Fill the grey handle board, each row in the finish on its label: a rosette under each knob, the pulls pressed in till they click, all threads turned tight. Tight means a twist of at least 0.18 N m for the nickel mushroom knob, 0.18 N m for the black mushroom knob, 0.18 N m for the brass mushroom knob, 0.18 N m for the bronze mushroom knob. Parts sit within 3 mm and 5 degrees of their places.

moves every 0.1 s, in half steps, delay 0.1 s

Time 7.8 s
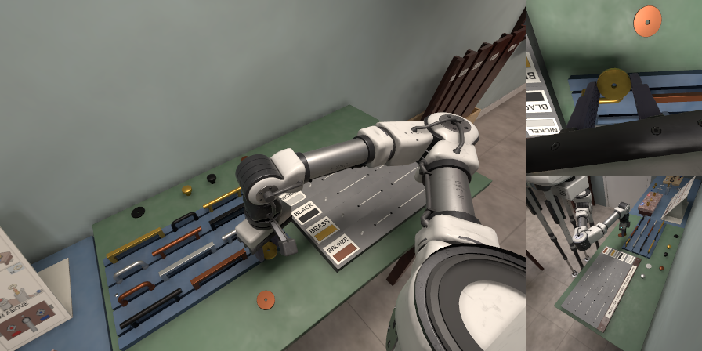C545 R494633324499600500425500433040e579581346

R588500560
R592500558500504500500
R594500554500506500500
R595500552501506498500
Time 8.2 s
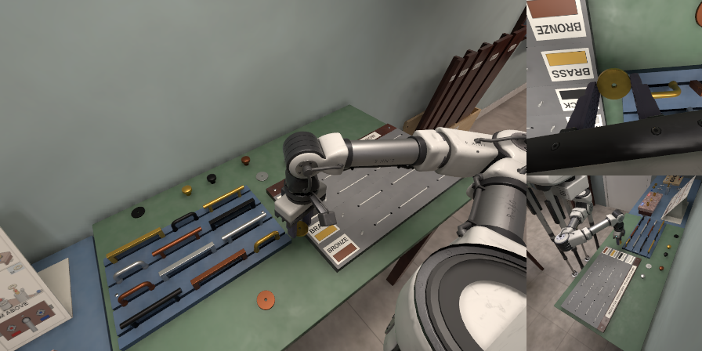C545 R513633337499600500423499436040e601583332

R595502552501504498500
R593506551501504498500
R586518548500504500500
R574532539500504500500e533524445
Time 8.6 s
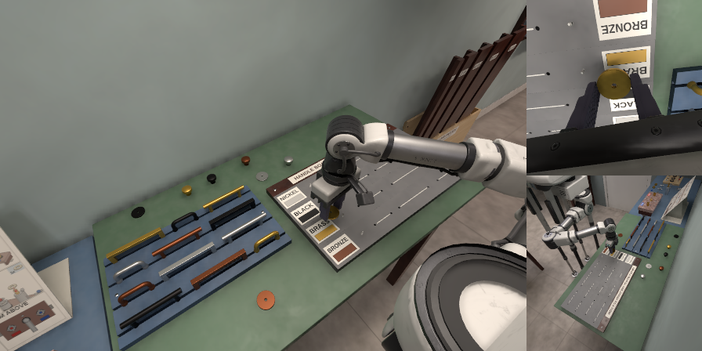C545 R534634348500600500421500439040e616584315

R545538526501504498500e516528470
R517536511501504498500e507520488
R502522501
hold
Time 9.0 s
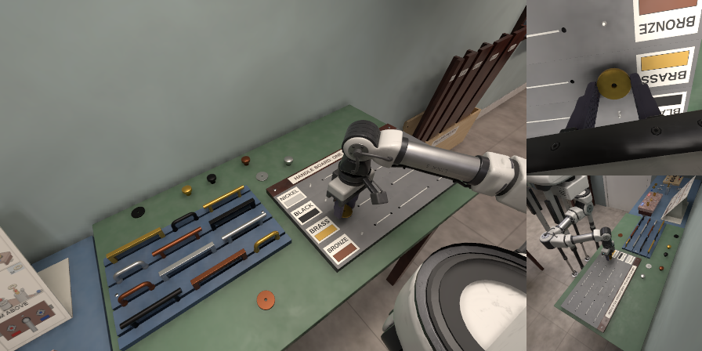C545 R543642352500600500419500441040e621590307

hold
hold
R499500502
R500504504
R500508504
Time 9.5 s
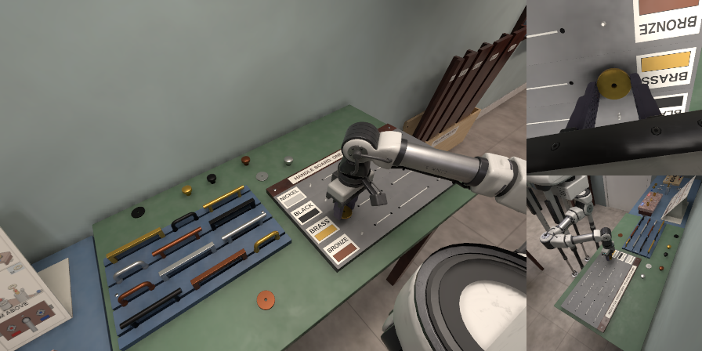C545 R543642352501600500419500441040e621590307

R501512503
R499512502
R500510500
R500510500
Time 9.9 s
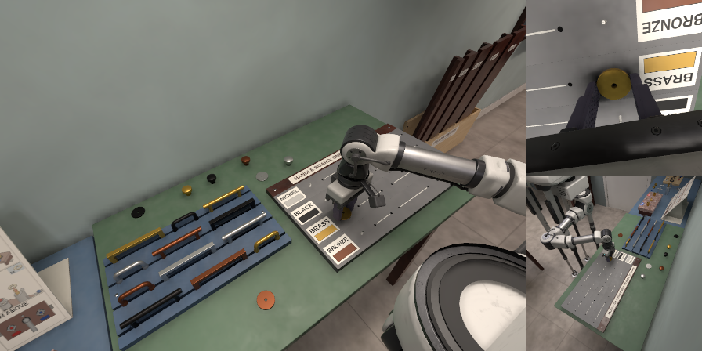C545 R543644353501600500419500441040e620591307

R500510500
R500510500
R500508500
R500506500
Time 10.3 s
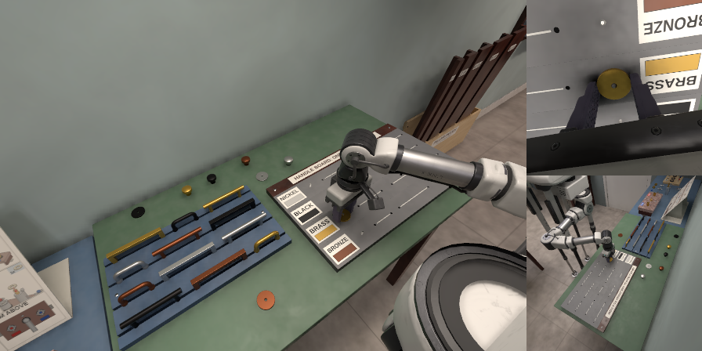C545 R543647353501600500419500441040e620592307

hold
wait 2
R500500500500500500512
hold
hold
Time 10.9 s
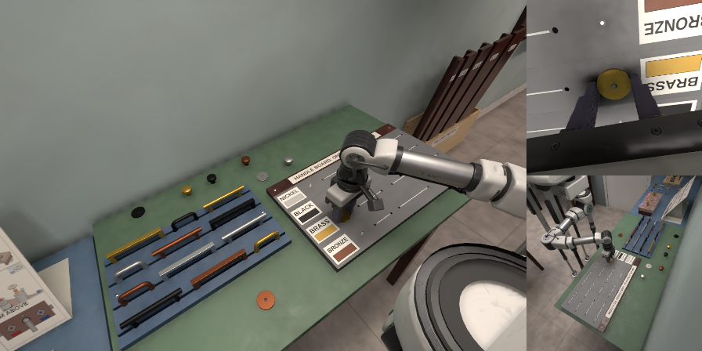C545 R543647353501600500419500441040e620592307

hold
hold
hold
R500482500
R497462501500500500494
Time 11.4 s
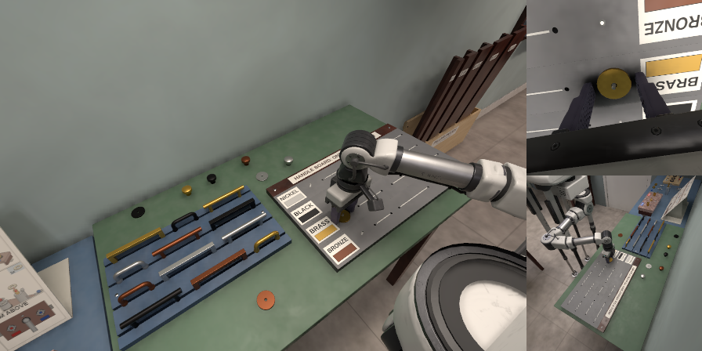C545 R543647353501600500419500441052e620592307

R479444505
R456436511
R431450520500498500500
R409472527e435488585
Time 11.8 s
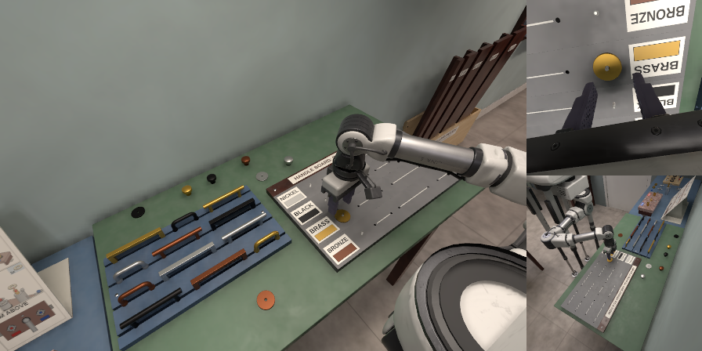C545 R538636354501600500419501441046e618586313

R398488530
R396498529500498500500
R397500527
R397500527
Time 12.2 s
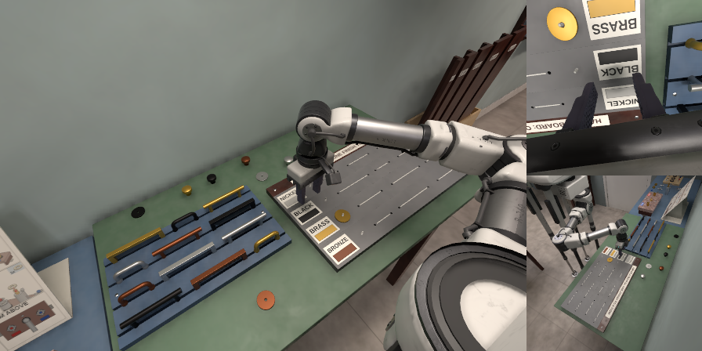C545 R517632360501600500420501440046e602583331

R396500529
R396500529500498500500
R396500529
R396500529501498503500
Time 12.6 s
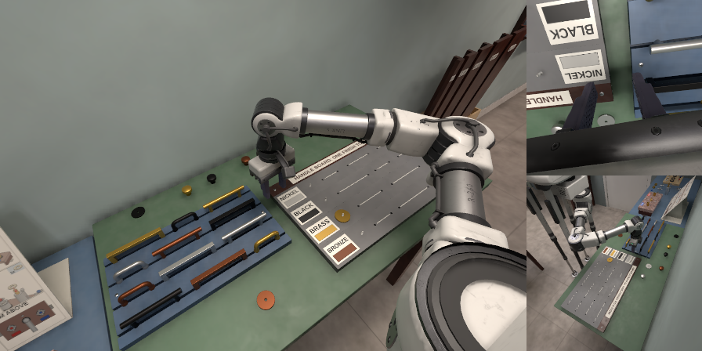C545 R495632367501600500421501439046e581581345

R396500529501498503500
R396502529
R396502529e400502517
R398500530502498501500e394504512
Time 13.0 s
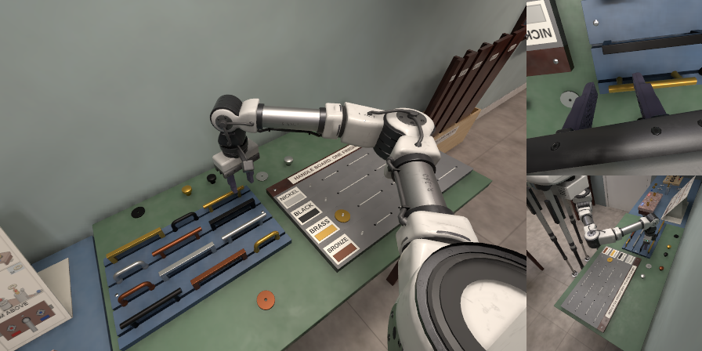C545 R472632374501600500421501438046e559580352

R398500530
R398500530500498500500
R398506530
R399512528502498501500
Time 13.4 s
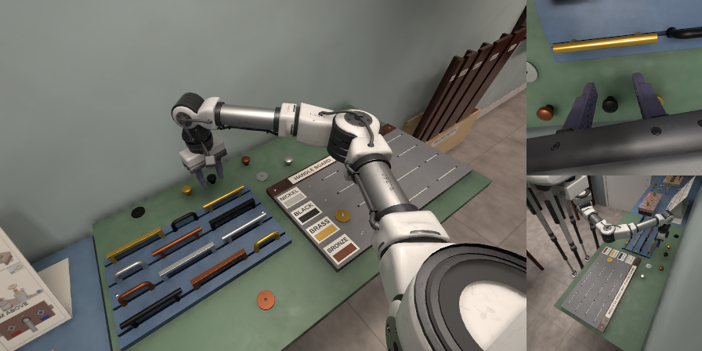C545 R450632380501600500422501437046e535580354

R409526527
R424538523502498501500
R456544515
R483538507
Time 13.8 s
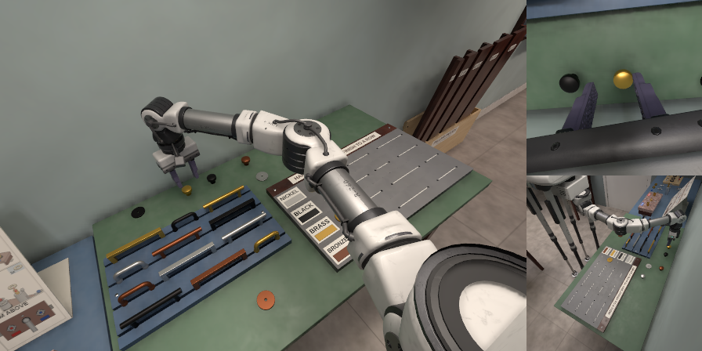C545 R430637386501600500423501436046e512582349

R497522505
R501508503
R502502501
hold
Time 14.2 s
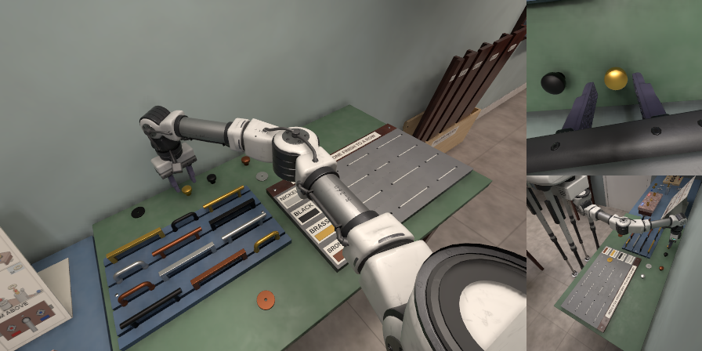C545 R428642387501600501423501436046e509584348

hold
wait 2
R502500501
hold
hold
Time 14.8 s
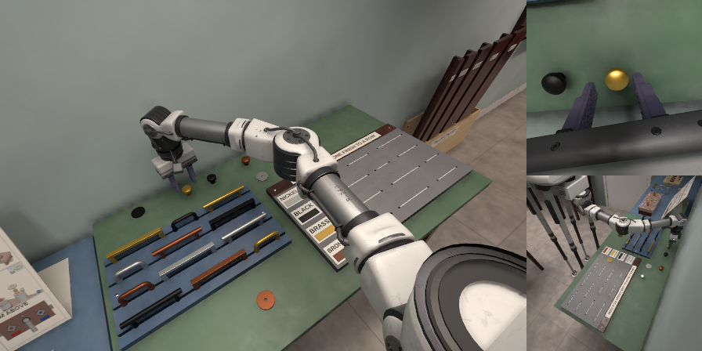C545 R428642387501600501423501436046e510584348

hold
R498510499499500502500
R496520500
R495528502501500503500
R496530500
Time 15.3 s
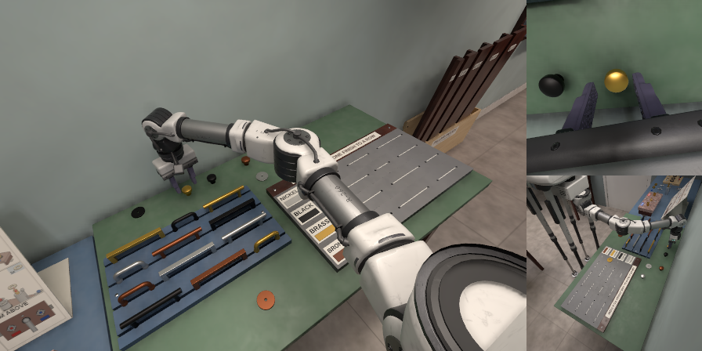C545 R428644387500600501423500436046e510585348

R500524500
R500516500
R500508500
hold
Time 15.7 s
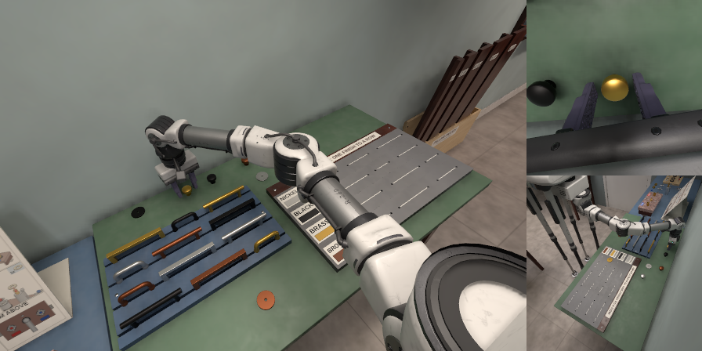C545 R427650387499600501423500436046e510588348

R500500500500500500460
R500500500500500500460
R500500500500500500460
R500500500500500500460
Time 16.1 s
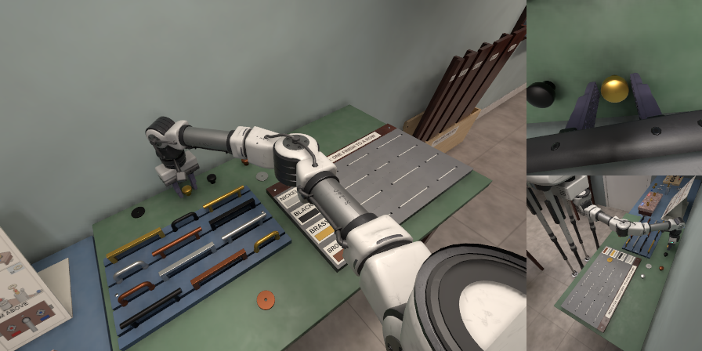C545 R427650387499600501423500436033e510588348

hold
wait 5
R500482500
R503460499
R518434496
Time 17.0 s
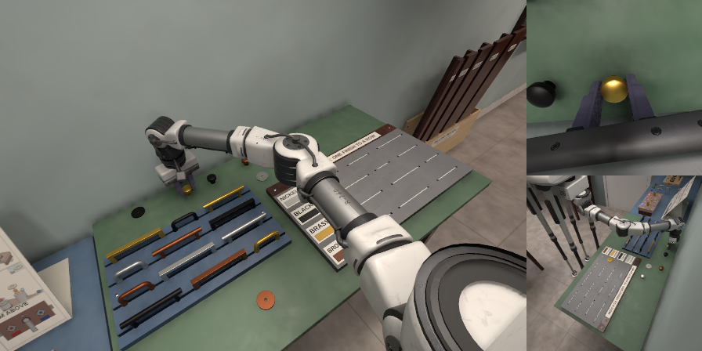C545 R427649387499600501423500436030e510587348

R536420492500498500500
R561430483
R585450477500496500500
R600472474
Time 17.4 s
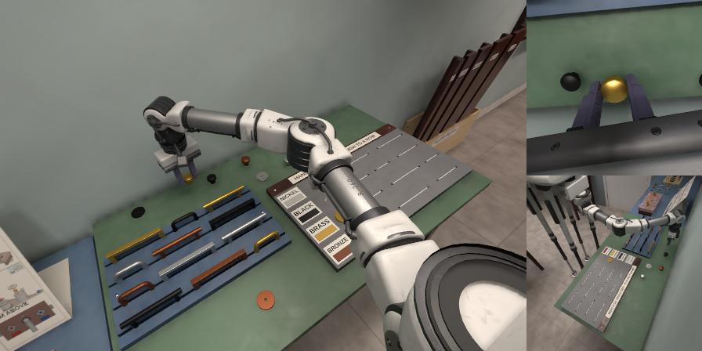C545 R434634385499600502424500435030e520580351

R606488470498498499500
R606496470498498499500e613512505
R606500470498496499500e607512498
R606502470e609508490
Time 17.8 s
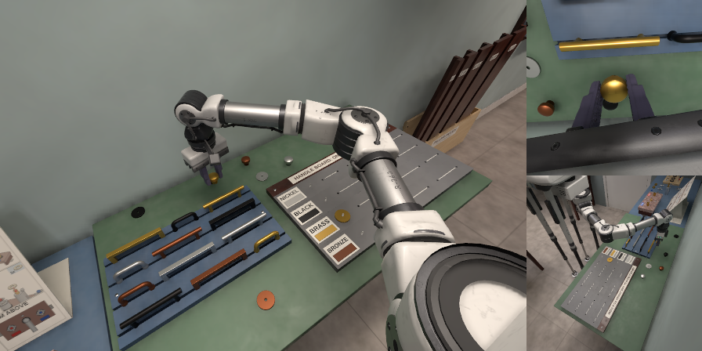C545 R456630378499600502425500434030e544579354

R606502470498498499500
R606500470498498499500
R606500470498496499500
R606500470
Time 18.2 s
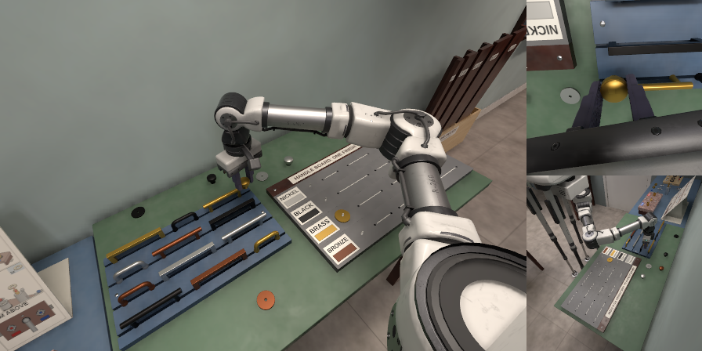C545 R479630371499600501426500432030e568581350

R606502470498498499500
R606502470498498499500
R606502470498496499500
R606500470
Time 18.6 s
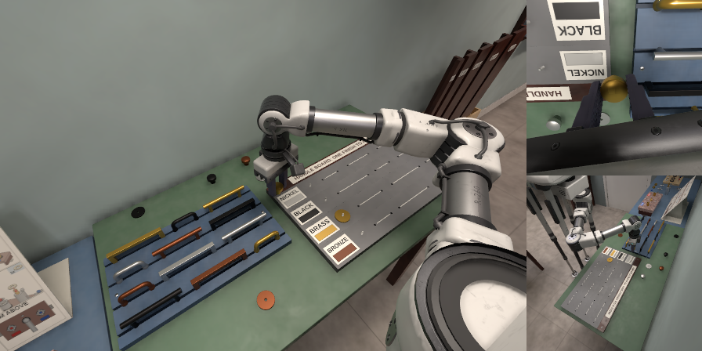C545 R502631365499600500428500431030e590582340

R606500470498498499500
R604502469498498499500
R602508470501496498500
R594520475
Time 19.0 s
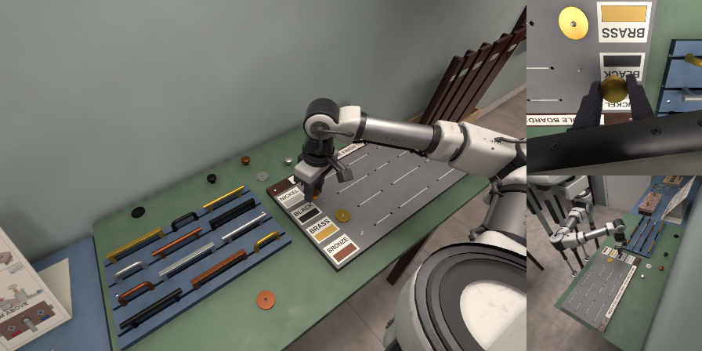C545 R525631358499600500429499429030e609583324

R582532478498498499500e552530423
R550536486
R519534494
R504522500
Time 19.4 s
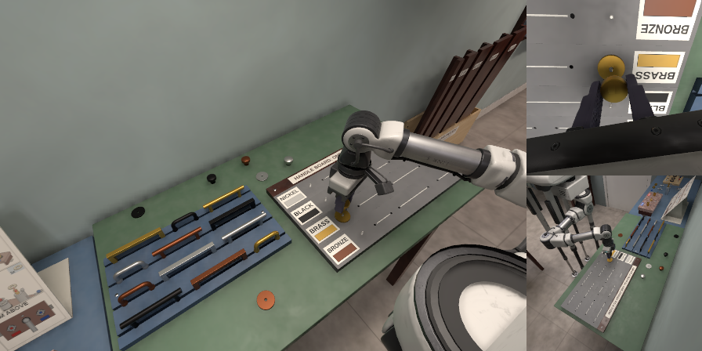C545 R542637353499600499431499428030e620589308

hold
hold
hold
R500500500
R502504501
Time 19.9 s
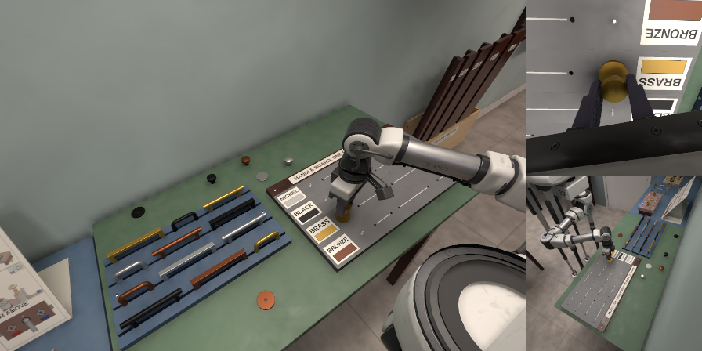C545 R543640352500600499431499428030e621590307

R504510502
R502512501
R500510500
R501508498
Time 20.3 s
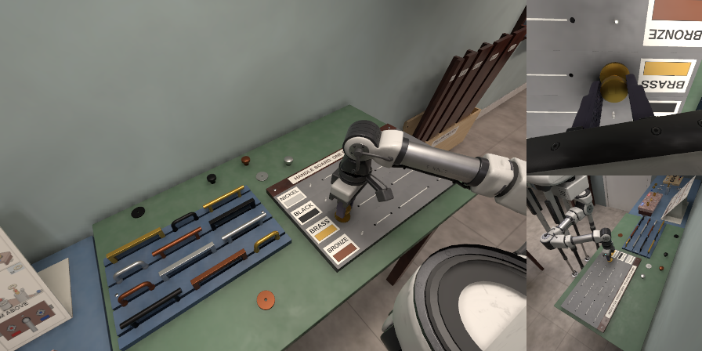C545 R543642353500600499431499428030e621591307

R500506500
R500504500
R500504500
hold
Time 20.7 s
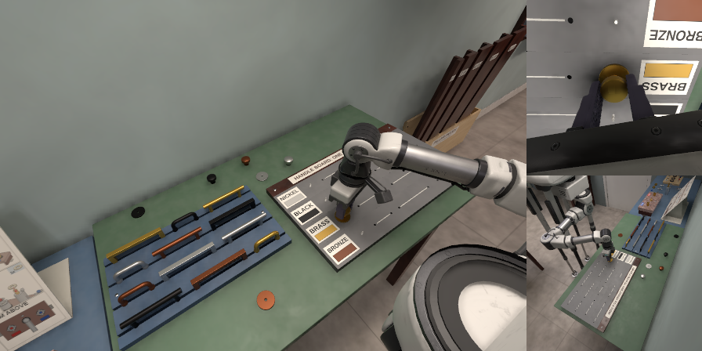C545 R543643353500600499431499428030e621592307

hold
R502498501500544500500
R502498501500590500504e498504499
R502498501499608497500
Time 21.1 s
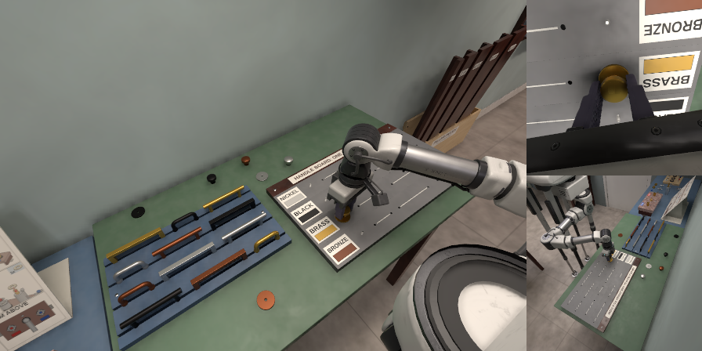C545 R543643353499600499417499445030e621592307

R502498501498610499500e497512501
R502498501498610499500
R502498501498610499500
R502498501500610500500e498508499
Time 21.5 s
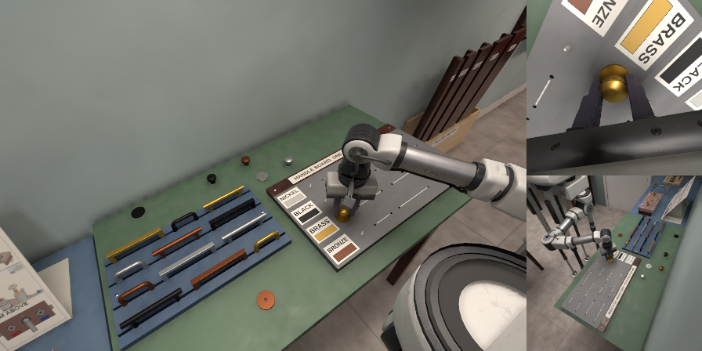C545 R543643353499600499403500523030e620594307

R502498501499610497500
R502498501499610497500e504478502
R502498501498610499500
R503498499498610499500
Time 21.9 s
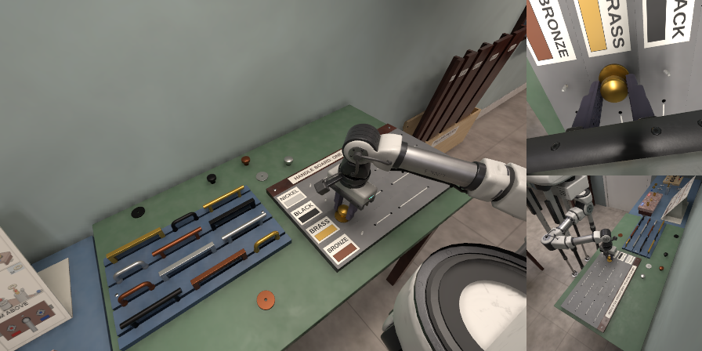C545 R543643353499600500450500587030e621594306

R503498499498610499500
R503498499498610499500
R503498499496610498500
R503498499496610498500e495510504
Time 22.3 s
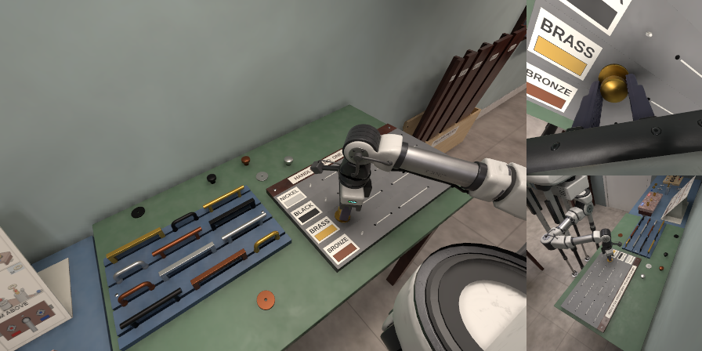C545 R543643353499600501530500595030e621593306

R503498499498610499500
R503498499497610501500
R503498499497608501500
R503498499498608499500
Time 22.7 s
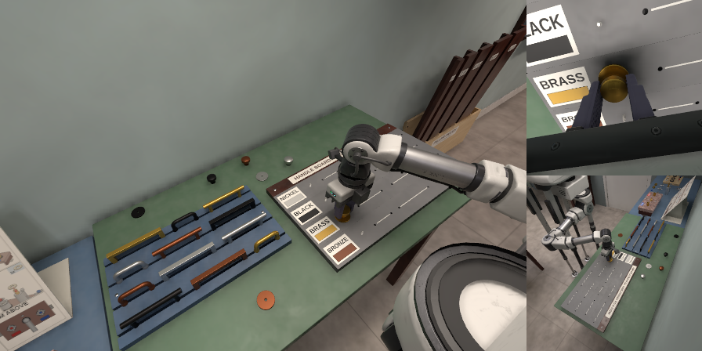C545 R543643353500600500590500543030e620595306

R503498499498610499500e504476500
R503498499498610499500
R503498499498610499500
R503498499498610499500
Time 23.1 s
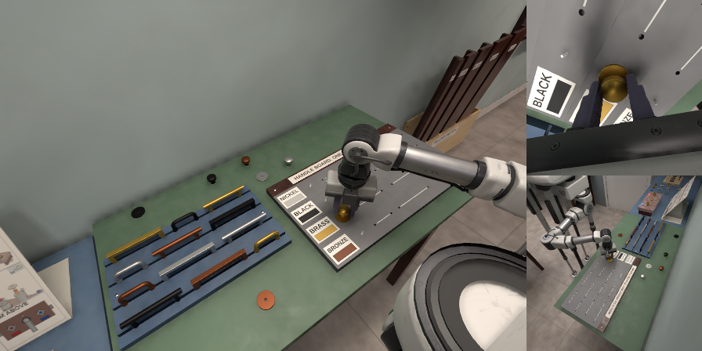C545 R543643353500600500593500464030e621592307

R503498499498610499500
R503498499498610499500
R503498499498610499500e501510498
R503498499498610499500
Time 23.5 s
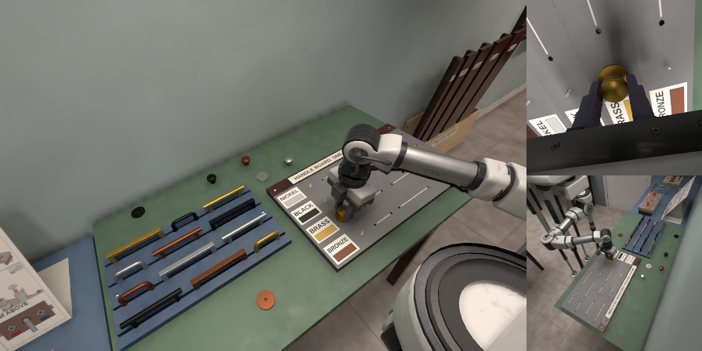C545 R543643353500600500538500407030e621593306

R503498499498594499510
R502498501498518499506
R502498501498436499500
R502498501500396500500e499494502
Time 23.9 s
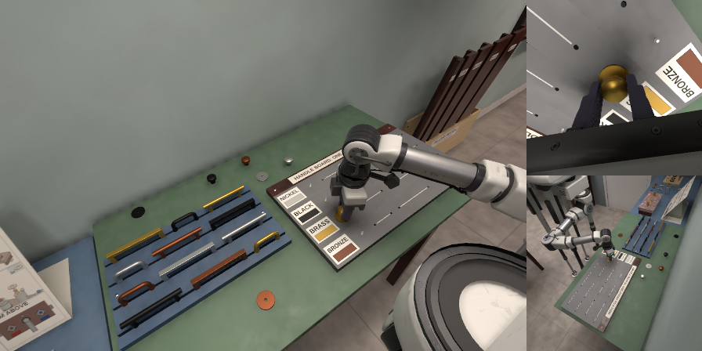C545 R543643353500600500502500400030e621594306

R501498498500388500500
R499500497500388500500
R500500500500388500500
R500500500500388500500
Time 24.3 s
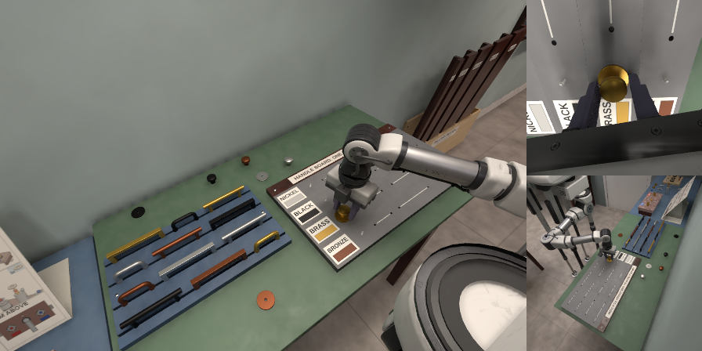C545 R543643352500600500575500434036e621592306

R500500500500388500500e499498502
R500500500502388501500
R500500500502388501500
R500500500500388500500
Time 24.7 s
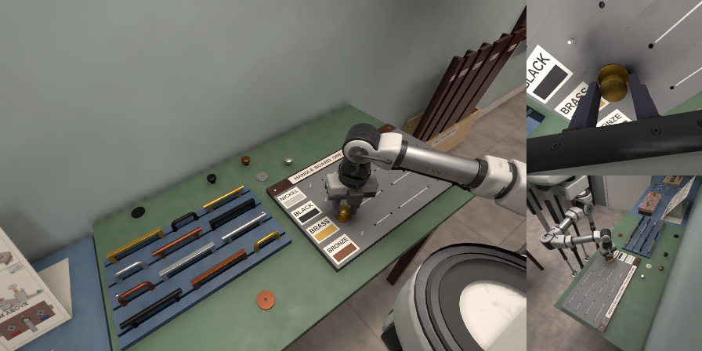C545 R543643353500600500599500512036e621591307

R498500499500390500500
R500500500502390501500
R500500500502388501500e501498498
R500500500502388501500
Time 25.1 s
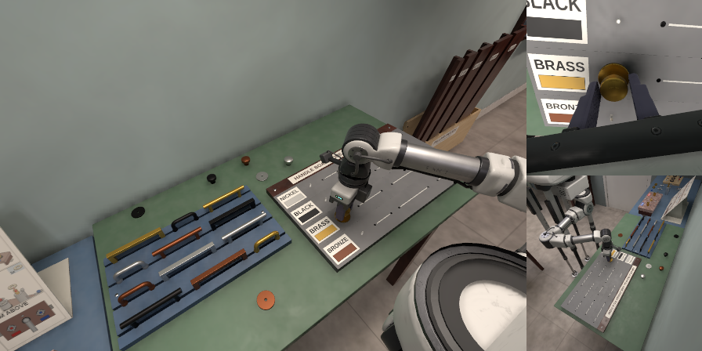C545 R543643353500600500558500581036e621588307

R500500500500388500500
R500500500500388500500
R500500500500390500500e499496502
R500500500502390501500
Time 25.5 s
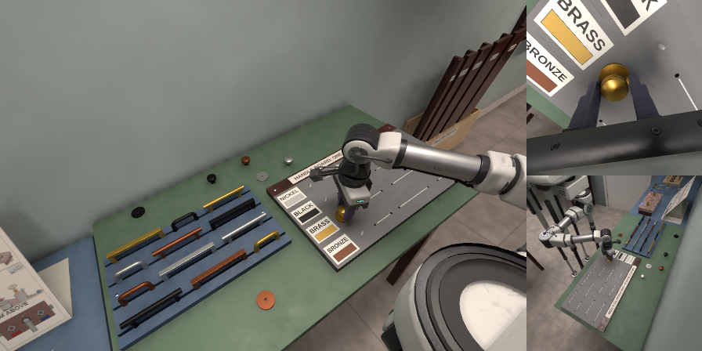C545 R543643353500600500478500598036e621587307

R500500500502388501500
R500500500500388500500
R500500500500388500500e500502500
R500500500500390500500
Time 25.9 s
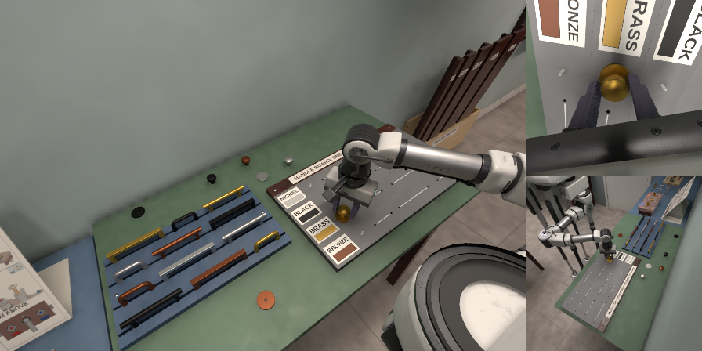C545 R543643353500600500413500550036e621586307

R500500500500390500500
R500500500500388500500
R500500500502388501500
R500500500502388501500e501502498
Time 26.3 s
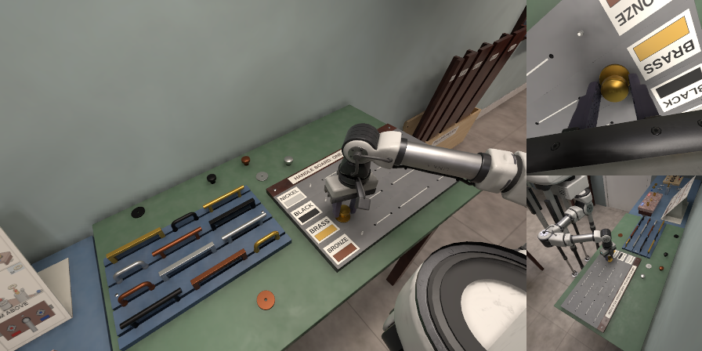C545 R543643353500600499405500469036e621585307

R500500500500396500500
R500500500500436500500
R500500500500478500500
R500500500500496500500
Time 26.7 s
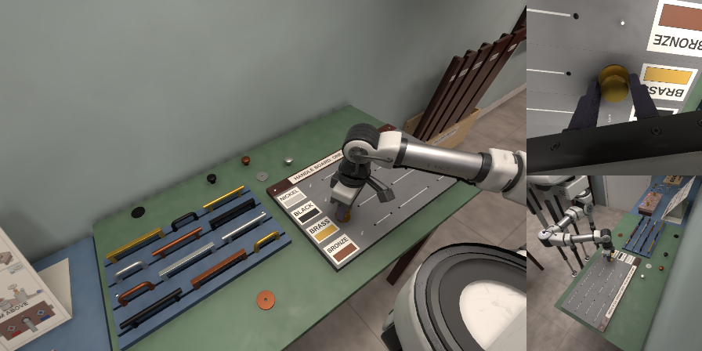C545 R543643353500600500439500421036e621585307

hold
hold
R500500500500548500483
R500500500500594500487
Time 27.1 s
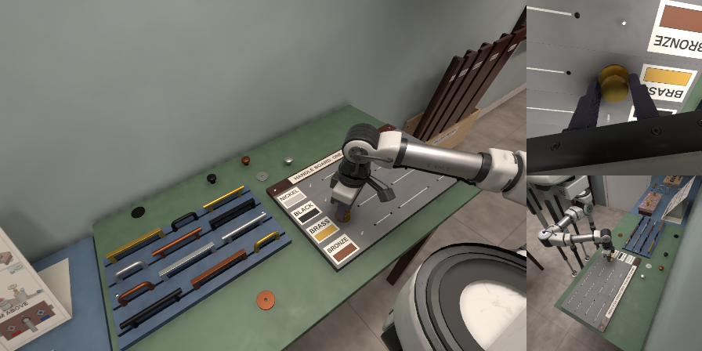C545 R543643353500600499436499423036e621585307

R500500500498610499500e499506502
R500500500498610499500
R500500500500612500500
R502500501500612500500e498508499
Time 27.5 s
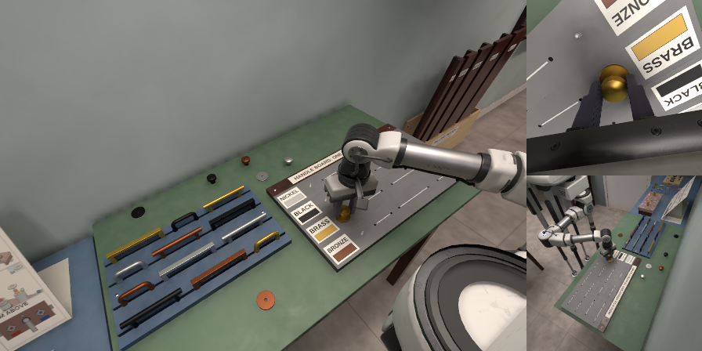C545 R543643352500600499400500494030e621585307

R502500501498612499500
R502500501498612499500
R502500501498612499500e500504500
R502500501499612497500
